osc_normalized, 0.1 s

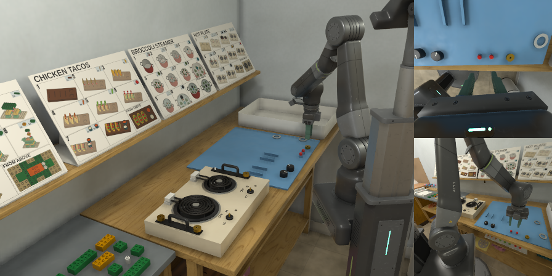R 440 74 124, 0 1 -100, 89 -45 -1, 38. Base. Camera -1191 588 830, 92 -3 -39, -4 -100 -3

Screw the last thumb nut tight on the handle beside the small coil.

[0.103, -0.033, -0.052, 0.000, 0.013, 0.053, 0.30, 0.000, 0.000, 0.000]
